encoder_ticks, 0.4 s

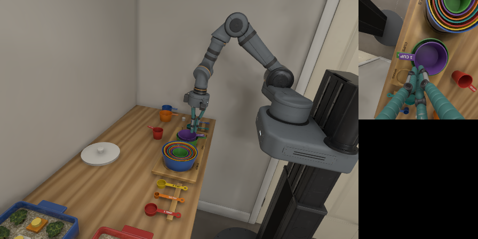R joints 76 -77 42 120 10 20 8, 428 -124 85, 2 8 -100, 43 90 8, 5. Torso joints 903. Base. Camera 315 812 608, 18 -88 -45, -97 -24 9
2913,1171,2525,3415,2160,2271,2134,5,903,0,0,2048

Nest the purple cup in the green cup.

2910,1174,2519,3417,2155,2276,2137,21,903,0,0,2048
